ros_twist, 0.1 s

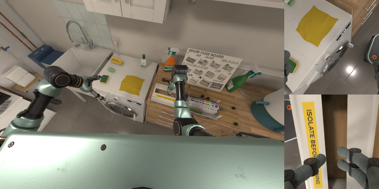R 504 -196 117, 1 0 -100, 96 -29 1, 17, tips 0 -18 145, 12 17 147, -12 17 147. L 426 278 260, 36 -33 -87, -91 -32 -25, 126, tips 0 75 145, 12 -74 147, -12 -74 147. Base. Camera 101 15 761, 50 1 -87, 3 -100 1

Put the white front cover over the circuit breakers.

right_twist: {linear: {x: 0.028, y: -0.015, z: -0.017}, angular: {x: 0.03, y: 0.03, z: 0.00}}
right_gripper: {position: 0.017}
right_thumb: {thumb_x: 0.000, thumb_y: 0.000, thumb_z: 0.000}
right_index: {index_x: 0.000, index_y: 0.000, index_z: 0.000}
right_middle: {middle_x: 0.000, middle_y: 0.000, middle_z: 0.000}
left_twist: {linear: {x: 0.035, y: -0.021, z: -0.009}, angular: {x: 0.03, y: 0.03, z: 0.00}}
left_gripper: {position: 0.126}
left_thumb: {thumb_x: 0.000, thumb_y: 0.000, thumb_z: 0.000}
left_index: {index_x: 0.000, index_y: 0.000, index_z: 0.000}
left_middle: {middle_x: 0.000, middle_y: 0.000, middle_z: 0.000}
cmd_vel: {linear: {x: 0.010, y: -0.010}, angular: {z: -0.01}}
